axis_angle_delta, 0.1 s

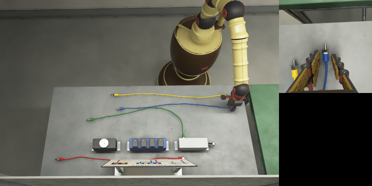R 603 -34 23, 3 13 -99, 95 -32 -1, 30. Base. Camera 977 -767 1546, -40 12 -91, 33 94 -2

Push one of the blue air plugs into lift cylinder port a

position: 0.0 0.0 0.0; rotation: 0.05 -0.95 -0.30 0.2; gripper: 0.0
base: 0.0 0.0 0.0
